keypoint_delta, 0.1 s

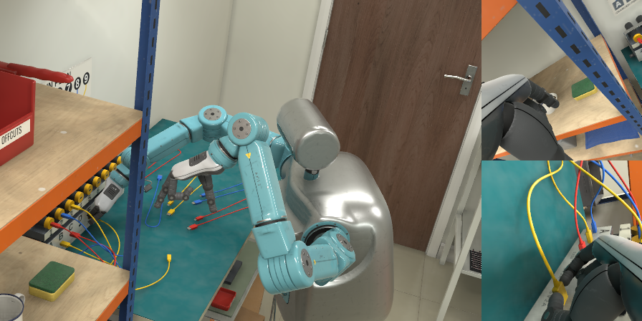R -296 1122 1670, -49 86 17, -25 5 -97, 6, tips 19 32 106, 18 61 108, 7 45 63. L -14 728 1175, 0 100 0, 100 0 9, 72, tips 15 12 123, 16 -105 124, 6 -44 74. Base. Camera 1938, 7 46 89, 99 -14 0

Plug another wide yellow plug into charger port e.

R500501502502499504499499495t500496500i500504500m500499501 L500500500504500501495500500t500500500i500500500m500500500 B500500500
